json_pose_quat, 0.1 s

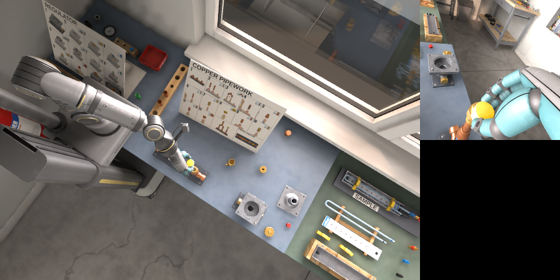R 88 -405 264, 26 -27 -93, -73 -69 -1, 22, tips 13 22 104, 18 56 105, 3 56 105. Base. Camera 38 -504 1176, 17 9 -98, 53 -85 2
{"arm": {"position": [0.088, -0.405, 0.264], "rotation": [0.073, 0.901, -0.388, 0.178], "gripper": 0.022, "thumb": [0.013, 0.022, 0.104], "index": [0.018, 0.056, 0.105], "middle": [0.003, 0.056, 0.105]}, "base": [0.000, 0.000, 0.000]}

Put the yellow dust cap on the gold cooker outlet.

{"arm": {"position": [0.067, -0.412, 0.261], "rotation": [0.084, 0.883, -0.429, 0.172], "gripper": 0.007, "thumb": [0.013, 0.027, 0.103], "index": [0.017, 0.052, 0.104], "middle": [0.003, 0.055, 0.104]}}
